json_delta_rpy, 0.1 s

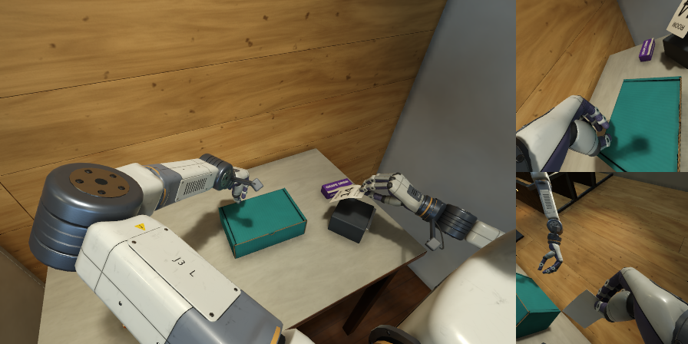R 441 -212 207, 78 39 -49, 40 30 87, 0, tips 15 42 124, 21 53 125, 4 52 126, -12 47 121, -27 49 110. L 622 106 151, 3 -2 -100, -70 71 -3, 10, tips 15 -33 124, 21 -55 126, 4 -59 125, -12 -57 122, -27 -61 109. Base. Camera 100 296 743, 68 -32 -66, -43 -90 0

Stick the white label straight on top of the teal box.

{"right": {"position": {"x": 9.7, "y": 20.1, "z": 3.4}, "rotation": {"roll": 0.1, "pitch": 0.5, "yaw": -2.7}}, "left": {"position": {"x": 10.6, "y": 1.8, "z": 0.6}, "rotation": {"roll": 0.4, "pitch": 0.2, "yaw": -3.2}, "grip": 0.01, "thumb": {"thumb_x": 0.0, "thumb_y": -2.1, "thumb_z": 0.0}, "middle": {"middle_x": 0.0, "middle_y": 1.7, "middle_z": 0.1}, "ring": {"ring_x": 0.0, "ring_y": 1.5, "ring_z": 0.0}, "little": {"little_x": 0.0, "little_y": 1.5, "little_z": 0.0}}}
